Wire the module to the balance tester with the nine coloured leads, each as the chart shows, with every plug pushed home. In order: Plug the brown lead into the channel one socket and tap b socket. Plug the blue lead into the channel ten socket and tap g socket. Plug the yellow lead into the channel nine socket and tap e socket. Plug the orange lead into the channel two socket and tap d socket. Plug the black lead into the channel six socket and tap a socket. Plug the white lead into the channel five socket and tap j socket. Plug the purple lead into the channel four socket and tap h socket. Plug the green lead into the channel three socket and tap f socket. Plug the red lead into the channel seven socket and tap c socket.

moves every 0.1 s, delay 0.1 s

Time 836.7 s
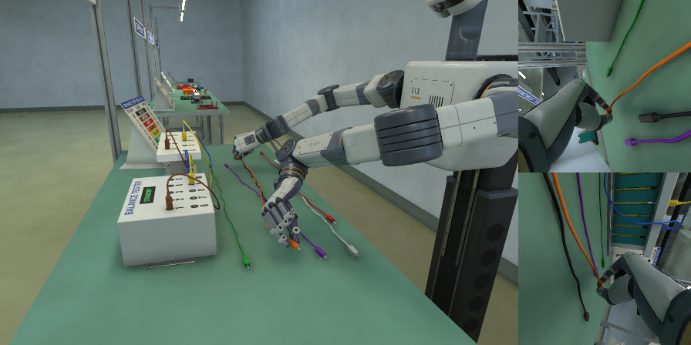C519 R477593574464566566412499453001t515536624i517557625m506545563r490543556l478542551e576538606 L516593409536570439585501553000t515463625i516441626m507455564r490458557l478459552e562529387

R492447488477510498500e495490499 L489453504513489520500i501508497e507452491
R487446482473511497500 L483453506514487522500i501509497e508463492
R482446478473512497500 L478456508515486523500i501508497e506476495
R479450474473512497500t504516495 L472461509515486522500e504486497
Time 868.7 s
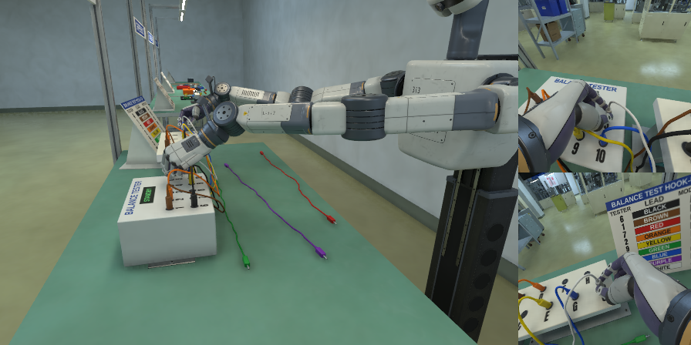C519 R427561560481563425404504528000t518536624i521557626m506545563r490543556l478542551e539539571 L439571460458581540572504569000t517463624i518442626m507455563r490457556l478458551e555529427

R506479512505498500500t500495499i498505499 L512476491499500499500t498509500i493492499r500501505l501502506
R514472516513496501500t499494500i498506499m500498503r500499502l501498502e510487520 L527469481494502496500t500509501i497492500m500500507
R522473515522494502500m500499503r500498506l500499503 L541471475488504492500t500505500i498496500m500500502r500500502l500501502e506469445
R528483511527492502500t498498501i499503500m500499508r500499504l501498506 L549481471483505489500t500501500i499499500m500500501l500500502e509470450
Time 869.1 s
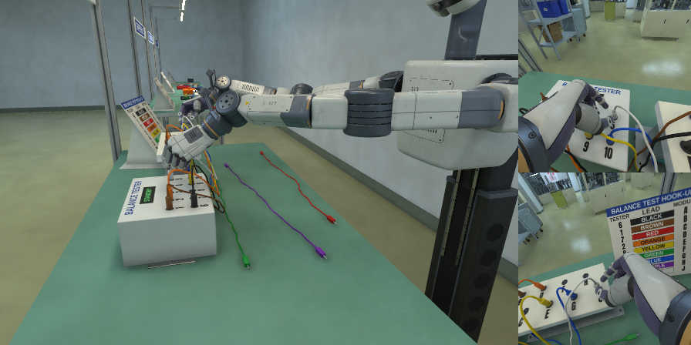C519 R429554564483569430403502526007t517531623i516562625m506545563r490543557l478542551e541535575 L444564456460584538573504568010t515471624i516436625m507456573r490459563l479461558e555523414

R531495508528491502500m500500504r500499503l500499505 L553493471480505486500t500499500i500501500r500500502e511472459
R532506504528491502500r500500502l500499502 L555503471478506485500i500501500
R532512501528491502500m500500502l500500502 L556508472478506485500r500501501
R531516499528491502500r500500502 L557513473478506485500r500501501
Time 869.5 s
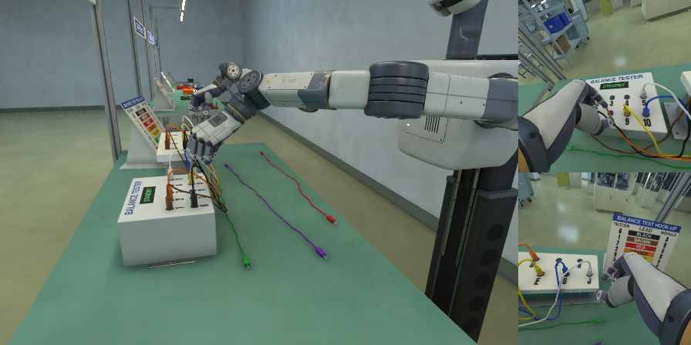C519 R442551569486590460401491513010t515529624i515565625m506544569r490541562l478539557e551536588 L465559444476596516578509562011t515472624i515435625m507456574r490459565l479461560e559512396

R529519498527491502500r500500502 L557516475478506484500e510486481
R526523498527491502500m500500502l500500502 L557518476478506484500e509486485
R525526499528491501500m500500502r500500502 L557519477478506484500e508488488
R523528500528491501500m500500502 L556521478478505485500e506492492
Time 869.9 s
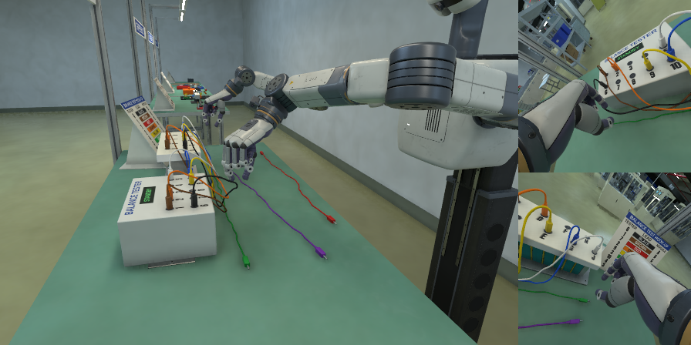C519 R454559570485599496401485496010t515529624i515565625m507543571r490541564l478540558e561536597 L490565432496599487585510552011t515471624i515435625m507456574r490460566l479461560e564506386

R521530500528491502500m500500502 L557523478478505485500e504495495
R518532499527491502500r500499501 L556526479478506484500e501498499
R516534500527492502500 L554528480478506484500
R513536500528492502500 L548530482479505486500
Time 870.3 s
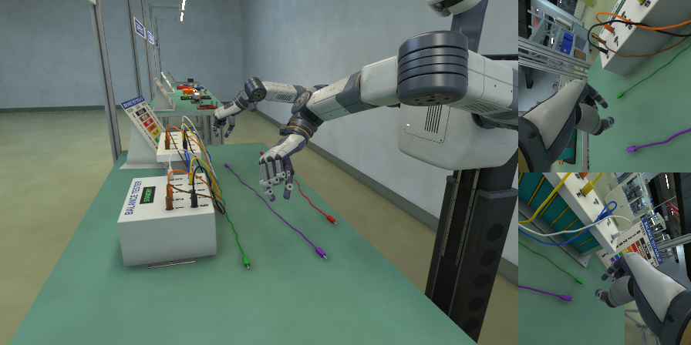C519 R462571571481593533403487478010t515529624i515565625m507543573r490541565l478540560e567537601 L513574422513590458590507543011t515471624i515435625m507456574r490460566l479461560e566504383

R510537500528492502500 L541532485482504488500
R505536498525492501500 L529532489486503491500
R502534498522493501500 L519531492491502493500e493515509
R500527498515495501500 L510524495495501496500
